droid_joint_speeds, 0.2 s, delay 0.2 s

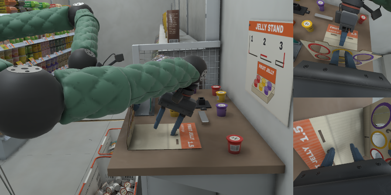R joints 76 56 -82 89 -77 99 -32, 762 -405 27, -38 18 -91, -82 38 42, 49. L joints 98 -3 -105 102 -136 70 -85, 679 -367 109, 66 -31 -68, -42 -91 0, 18. Torso joints 607. Base. Camera 443 -1122 375, 33 90 -29, 93 -36 -5

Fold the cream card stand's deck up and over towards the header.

[0.04, -0.15, 0.01, -0.38, -0.18, 0.00, -0.24, 0.91, -0.01, -0.01, 0.01, -0.06, 0.09, -0.03, -0.07, 0.83, 0.000, 0.000, 0.000, 0.00]
